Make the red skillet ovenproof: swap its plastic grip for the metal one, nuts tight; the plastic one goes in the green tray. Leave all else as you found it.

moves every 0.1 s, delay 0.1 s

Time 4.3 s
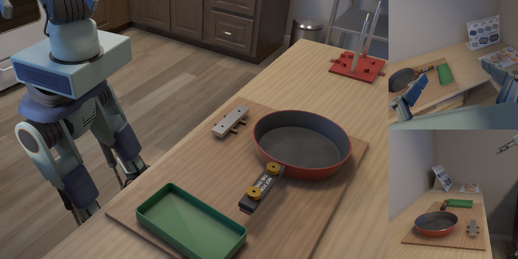C537 R446557413551550430425486435138e387513546

hold
Re494503499
Re484506496
Re478509494
Re477510493
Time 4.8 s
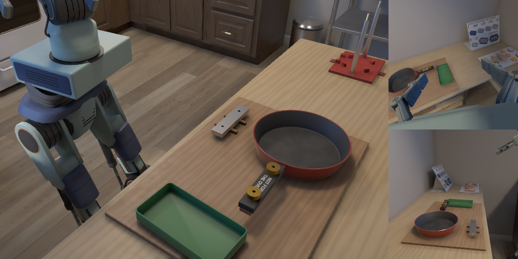C537 R446557413551550430425486435138e383514545

Re478510492
Re479510492
Re480510491
R504502499502500500460e484505487
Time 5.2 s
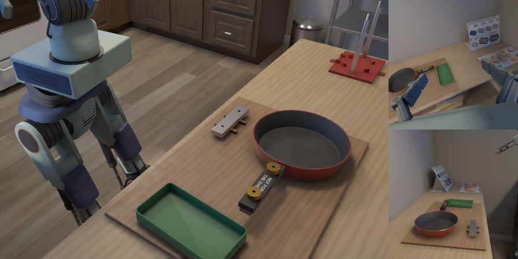C537 R446557413551550430425486435138e373518541

R517509496506499501460e498488477
R531517492511498502460
R544523489515497502460
R550525488517497503460
